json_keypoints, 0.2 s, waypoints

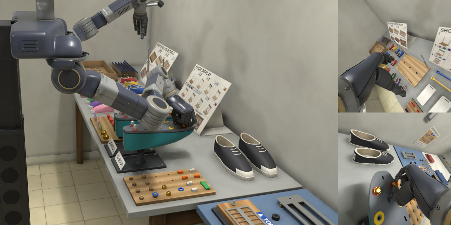R 550 -44 153, 4 -2 -100, 71 -70 4, 5, tips 16 33 106, 19 60 108, 7 45 63, -10 43 56, -22 42 51. L 538 559 429, 0 0 -100, -34 -94 0, 96, tips 15 12 123, 21 -106 124, 4 -106 125, -13 -107 122, -28 -104 102. Base. Camera -42 -1451 753, 33 88 -33, 94 -33 6
{"right": {"points": [545.0, -40.9, 272.4, 540.8, -35.1, 152.0, 558.2, -52.4, 153.1], "thumb": [16.4, 32.6, 106.2], "index": [18.8, 60.0, 107.7], "middle": [6.8, 44.6, 63.1], "ring": [-9.9, 42.7, 56.0], "little": [-22.0, 41.6, 51.4]}, "left": {"points": [538.9, 559.5, 548.8, 518.4, 504.7, 429.1, 558.3, 613.6, 428.6], "thumb": [15.1, 12.0, 123.1], "index": [21.1, -105.7, 124.2], "middle": [4.0, -106.2, 125.3], "ring": [-12.5, -106.9, 121.5], "little": [-28.1, -104.4, 102.2]}, "base": [0.0, 0.0, 0.000]}

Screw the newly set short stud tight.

{"right": {"points": [548.2, -36.3, 272.4, 546.1, -32.8, 152.0, 554.3, -51.0, 153.0], "thumb": [18.4, 40.8, 101.8], "index": [19.2, 50.6, 103.2], "middle": [6.8, 44.7, 63.1], "ring": [-10.0, 42.1, 55.9], "little": [-21.1, 40.3, 52.7]}, "left": {"points": [539.6, 559.2, 548.7, 519.0, 504.3, 429.0, 559.1, 613.1, 428.3]}, "base": [0.6, 0.2, 0.000]}
